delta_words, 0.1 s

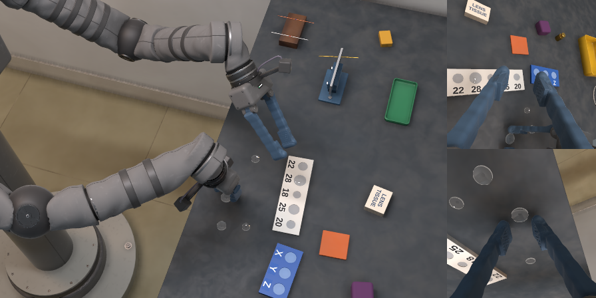R -63 1334 674, 15 97 21, -81 0 58, 29. L 61 1188 697, 45 66 -60, -45 -42 -79, 35. Camera 2169, -5 86 50, 100 5 0

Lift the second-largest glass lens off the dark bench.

R right 1 down 15 away 2 tipaway 0 close 1 L right 0 tipaway 0
